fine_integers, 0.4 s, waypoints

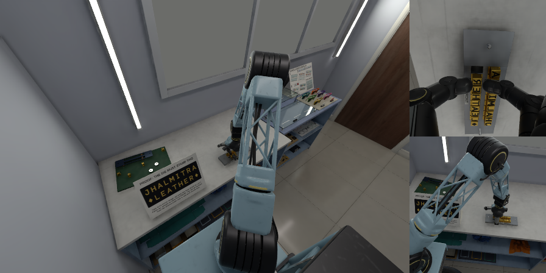R 548 -389 839, 5 -2 -100, 100 4 5, 15, tips 0 -20 158, 30 117 163, 0 18 160, -30 117 163. Base. Camera 11 160 1731, 62 -37 -69, -52 -86 0
54836,-38867,83925,21414,22349,302,1492,0,-2031,15789,3035,11703,16293,0,1791,16012,-3034,11661,16331,0,0,0

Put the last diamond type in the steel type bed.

55687,-37883,85726,21802,21973,287,1535,0,-2032,15753,3034,12392,15701,0,1805,16001,-3034,12361,15831,24,-3,-1
